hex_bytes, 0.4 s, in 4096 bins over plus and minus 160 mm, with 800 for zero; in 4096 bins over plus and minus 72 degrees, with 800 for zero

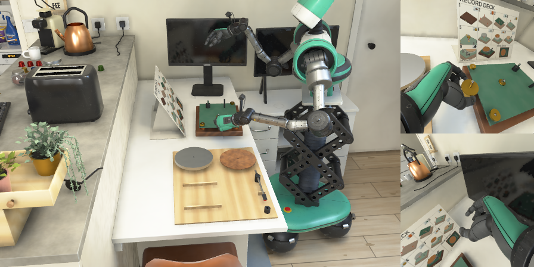R 37 653 2191, -68 64 -36, -47 -1 88, 20, tips 14 23 124, 15 71 126, 7 44 74, -10 40 66, -22 39 59. L 97 940 1755, -1 67 74, 100 0 2, 26, tips 14 -18 124, 14 -74 125, 6 -45 63, -10 -42 56, -22 -42 51. Base. Camera 1034, -1 49 87, 100 2 0

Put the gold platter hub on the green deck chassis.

800800800800800800CB3800800800800800800800800800800800800800800800B437C6B7471B8098C9E0E800800800800800800800800800800800800800800800800800800
